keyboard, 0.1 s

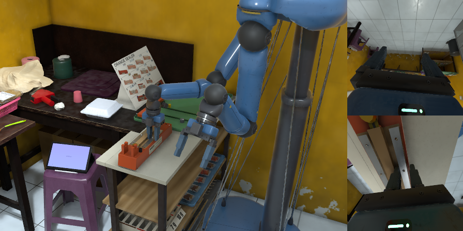R -80 856 1481, -1 100 0, 91 0 -42, 27. L 67 654 994, -35 82 -44, 78 0 -62, 94. Base. Camera 932, 1 45 89, 100 -2 0

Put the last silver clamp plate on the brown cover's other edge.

R> x7
